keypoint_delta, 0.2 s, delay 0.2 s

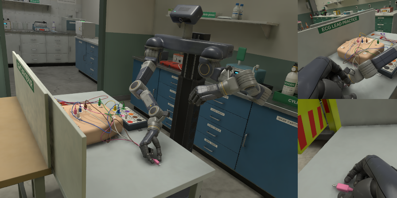R 87 576 866, 42 70 -58, -81 0 -59, 12, tips 16 28 125, 15 66 125, 6 43 74, -10 40 66, -21 39 59. L 240 331 970, -26 85 46, 97 21 16, 11, tips 15 -28 125, 15 -65 126, 7 -43 74, -10 -41 66, -21 -39 60. Base. Camera 590, 3 33 94, 100 -10 0

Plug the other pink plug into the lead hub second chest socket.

R500501500494500496505500505t499506500i500496500m500500500r500500500l500500500 L500500500504501501495499499t500499500i500500500m500500500r500500500l499500500 B500500500
